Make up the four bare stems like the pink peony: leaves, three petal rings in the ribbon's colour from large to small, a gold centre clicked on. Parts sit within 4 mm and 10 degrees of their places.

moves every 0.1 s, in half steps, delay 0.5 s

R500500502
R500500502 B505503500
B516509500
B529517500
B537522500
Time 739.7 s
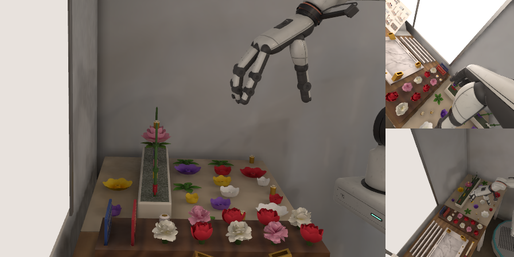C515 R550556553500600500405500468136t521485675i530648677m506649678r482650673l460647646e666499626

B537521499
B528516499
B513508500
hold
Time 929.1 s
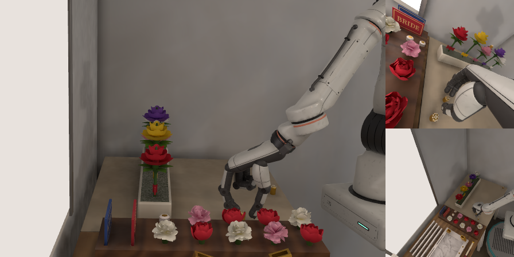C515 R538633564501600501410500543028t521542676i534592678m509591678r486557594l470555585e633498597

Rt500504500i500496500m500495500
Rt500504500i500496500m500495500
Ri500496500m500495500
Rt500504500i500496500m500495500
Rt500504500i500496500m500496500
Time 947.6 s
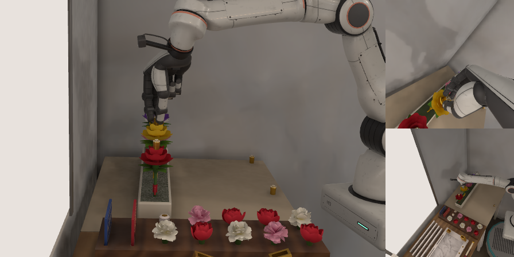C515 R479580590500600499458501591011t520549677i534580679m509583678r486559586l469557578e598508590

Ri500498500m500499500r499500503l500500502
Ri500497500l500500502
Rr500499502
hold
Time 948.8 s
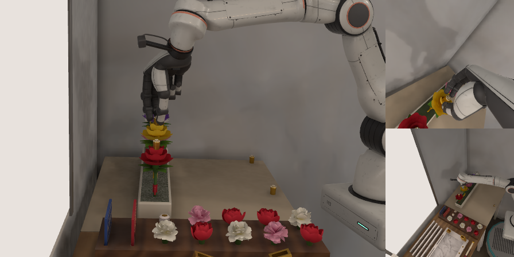C515 R479580590500600499458501591024t521544677i534589678m509589678r486557594l470555584e598508590

hold
R502486502
R502474502t500503500i500498500m500497500
R502476502t500505500i500496500m500495500
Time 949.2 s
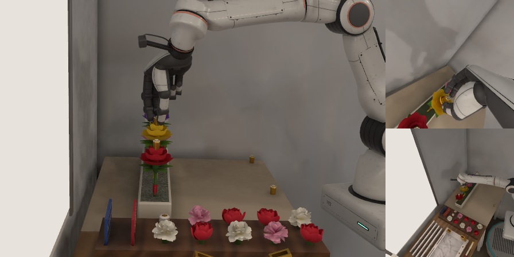C515 R480580590500600499458501591024t521544677i534589678m509589678r486557594l470555584e598508590

R500486502502500498500t500505500i500496500m500495500
Rt500505500i500496500m500495500
R500498500502500500500t500501500i500501500m500499500
Rt500504499i499498500m500498499r500500499l501500499
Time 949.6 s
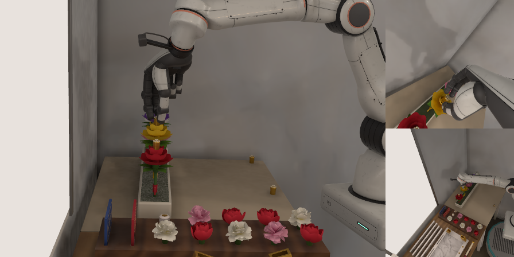C515 R480578590500600499458501591023t521544677i534588678m509589678r486557594l470555584e598508590

Rt500502500i500498500m500497500r500499500l501500500
R502498502t500504500i500496500m500495500
Rt500503500i500496500m500496500
Rt500504500i500496500m500495500
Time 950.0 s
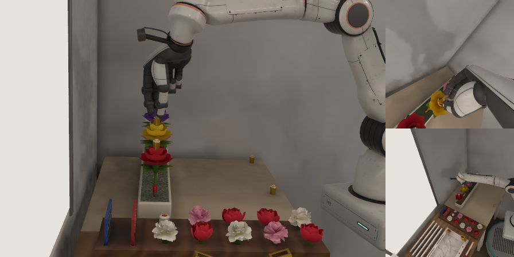C515 R480576591501600500459500591011t521550677i534584678m509583678r486557594l470555584e598508590

Rt500504500i500495500m500495500r500501500
Rt500504500i500495500
R502502502t500501500i500497500m500499500
R502508502t500505498i499498499m500497499r500500499l500501499
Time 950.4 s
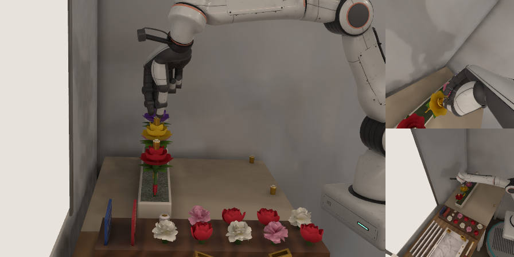C515 R480576591501600500458500591005t522554677i534581678m509579678r486557594l470555584e598508590

R502514502t501511496i499496498m499494497r500500496l500501497
R502516500t501514495i499494498m499493497r500500496l501500496
R502518500r500500496l501501496
R502522500r500500496l501501496
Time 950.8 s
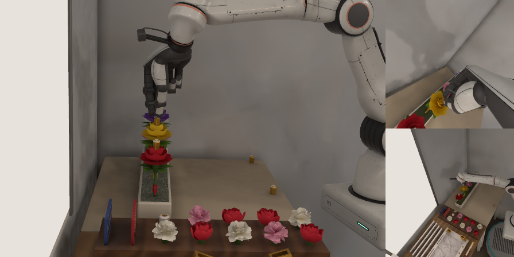C515 R480576591501600500458500591000t522558677i534575678m509574678r486557594l470555584e598508590

R502528502r500500496l501501497
R500530500r500501496l500501497
R500532500r499501496l500501497
Rr499501496l500501497
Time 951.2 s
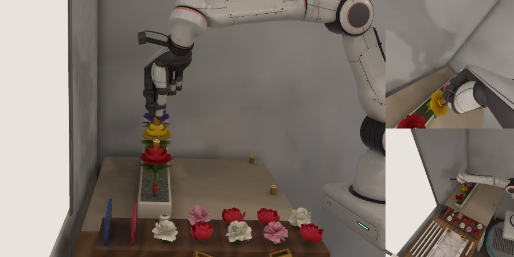C515 R480577591500600500458500591000t522560676i533574677m508571677r486557590l470556581e598508590

Rr499501496l500501497
hold
Rr500502498l500501498
R500526500t501510497i499497499m500497499
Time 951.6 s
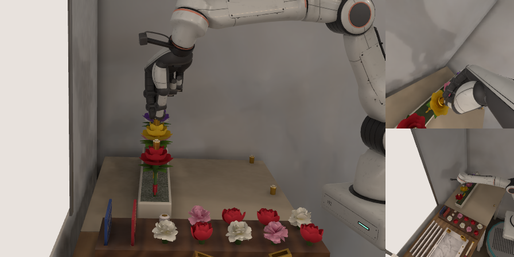C515 R480578591499600500458499591000t522560676i534573677m508571676r486558585l470558576e598508590

R500512500t501507498i499498499m500498499r500502499
R500494502t500506498i499499499
R500472502t500504499m500498499
R512456505500502500500t500503499i500500499m501500500r500500501l501499501
R532454508500508500500t500494500i500507500m501508500r500499502l501498505
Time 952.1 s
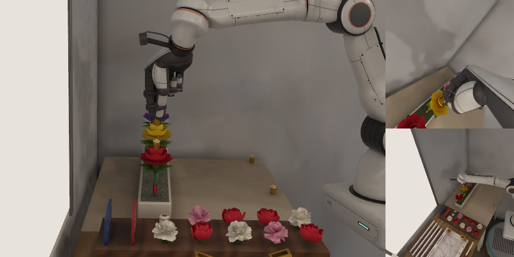C515 R480578591499600500458499591000t522560676i534573677m508571676r486559580l469559573e598508590

R555470515500514500500t500485501i501514501m500516501r500498507l501497509
R575490520500518500500t499483501i500515501m500516501r500497512l501497510
R589512526500520500500m500511501
R596534529500524498500t500495500r500499506
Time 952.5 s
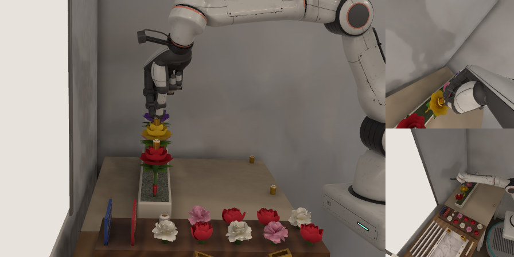C515 R480576591501600500459500591000t522560676i533574677m508572677r486560580l469559572e598508590

R596550529500526498500l500500502
R591558528500528498500l500500501
R591560526500530496500
R589562526502530496500
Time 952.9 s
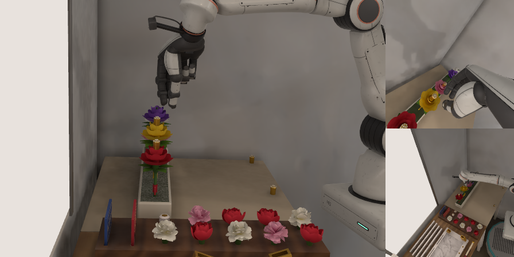C515 R492569594500600500469500595023t521545677i534589678m509589678r486557590l470555582e610502593

R589562526502530498500
R587562526500530498500
R589564526500530496500
R589564526500530496500
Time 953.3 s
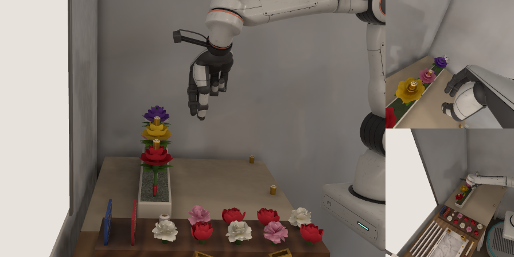C515 R512580600499600499488500599028t521542676i533591678m509591678r486557594l470555585e622499597

R587562522500528498500
R587564522502526498500
R585566522502524496500
R579568520500522496500
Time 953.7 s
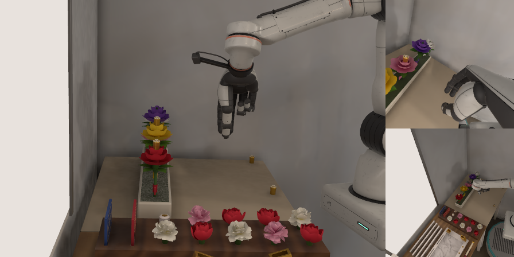C515 R529592605499600500507500600028t521542676i533591678m509591678r486557594l470555585e628498598

R571570519500518498500
R557568515
R536556508500502498500
R516538503
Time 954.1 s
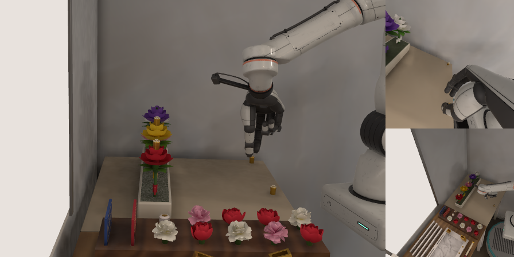C515 R548606611499600500528500596028t521542676i533591678m509591678r486557594l470555585e635498600

R504522502
hold
hold
hold
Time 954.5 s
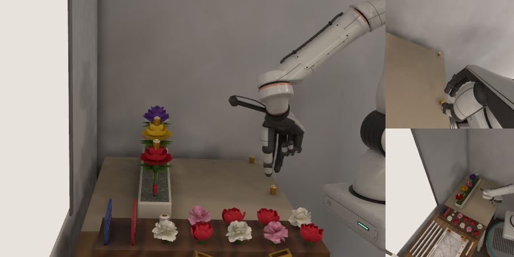C515 R563621615500600500540500592028t521542676i533591678m509591678r486557594l470555585e637497601

hold
R500500500
R498500500
hold
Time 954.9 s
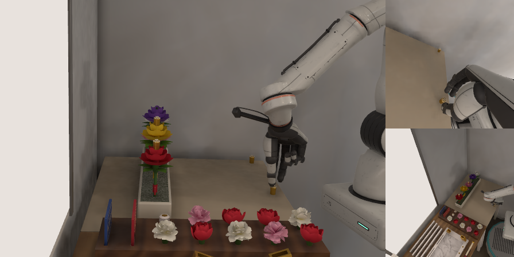C515 R565627615501600500540500592028t521542676i533591678m509591678r486557594l470555585e635498600

hold
hold
R500512500
R500524500
R500526500
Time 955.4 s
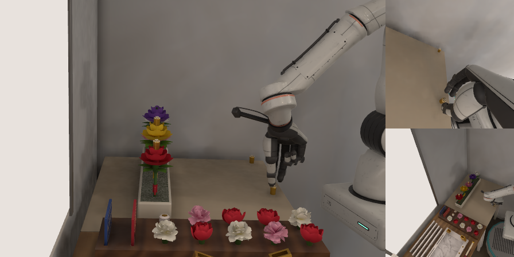C515 R565627615501600500540500592028t521542676i533591678m509591678r486557594l470555585e635498600

R502520500
R502514500
R500508502
R500504502
hold
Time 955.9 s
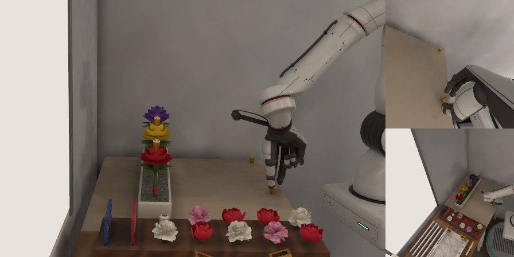C515 R565630615501600500540500592028t521542676i533591678m509591678r486557594l470555585e632498600

hold
Rt500502500i500498500m500496500
Rt500505500i500495500m500494500
Rm500494500
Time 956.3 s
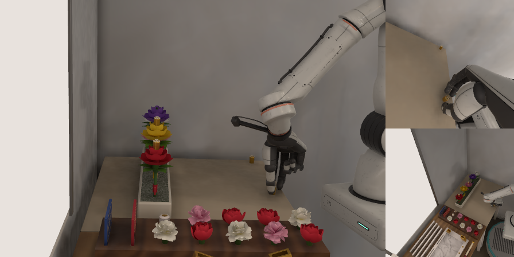C515 R565633615501600500540499592028t521542676i533591678m509591678r486557594l470555585e629498599

Rt500504500i500495500m500494499
Rt500504500i500495500m500494499
Rt500504500i500495500m500495500
Rt500504500i500495500
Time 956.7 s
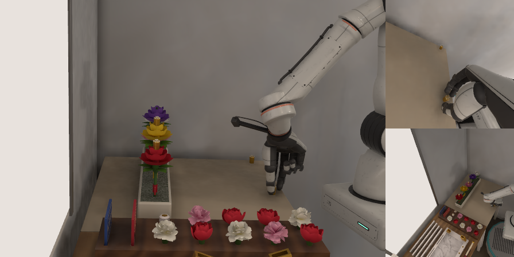C515 R565633615501600500540500592025t521543676i533590678m509589678r486557594l470555585e629498599

Rt500501500i500499500m499500500
Rt500503499i500499499m500499499r500501497l501501497
R500500500m500499499r500500496
R500498500t500505499i500497499m500497499r500500496l501500496
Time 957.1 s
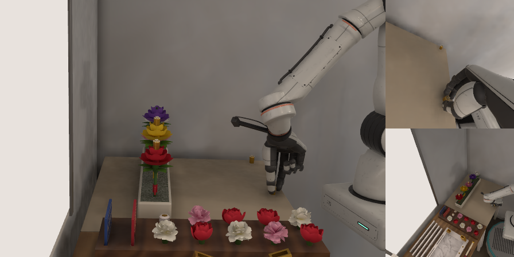C515 R565633615501600500540500592012t522549677i533583678m509581678r486557594l470555585e629498599

R500486500r500501496l500501497
R498470502l500501497
R488452505r499501497
R474436509
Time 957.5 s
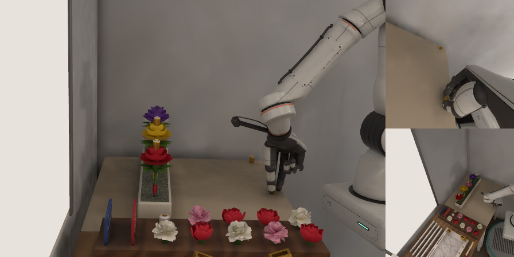C515 R565633615501600500540500592010t522550677i534582678m509580678r486557592l470556583e629498599

R453428516
R433426523500498500500
R421432526500494500500
R417438528500492500500
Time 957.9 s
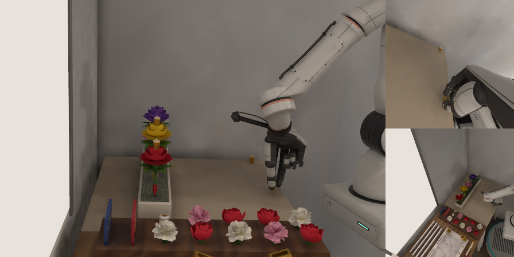C515 R564627615500600500540500592009t521550677i534582678m509580678r486558587l470557579e634498600

R415438528502492500500
R417438528502492500500
R419436526502490502500
R419432526500490502500
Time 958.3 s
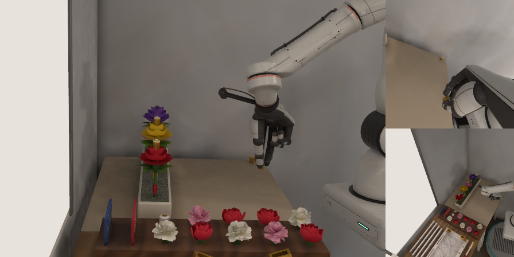C515 R553613619500600499539500592009t521550677i534581678m509580678r486558586l470557578e634498600

R421432526500490502500t502505499
R417434526502488502500
R415440526502488502500
R411448528500490502500
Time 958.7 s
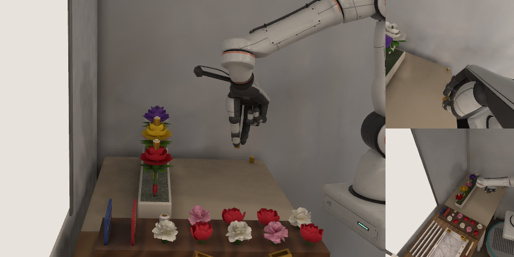C515 R535600624502600500533500594009t521550677i534581678m509580678r486558586l470557578e626498600

R405460531500490502500
R399470533500490502500
R399480533500490502500
R403484533502492504500
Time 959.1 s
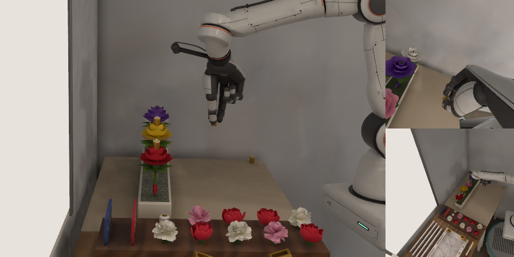C515 R515584630502600500524500597009t522550677i534582678m509579678r486558586l470557578e613501600

R415490528502494504500
R431496523500494504500
R453500516
R471502511
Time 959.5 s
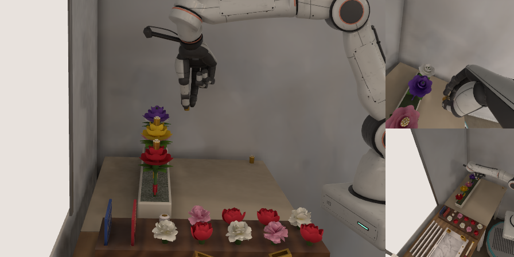C515 R496577636502600499518500598009t522550677i534582678m509579678r486558586l470557578e600506601

hold
R498500502
hold
hold
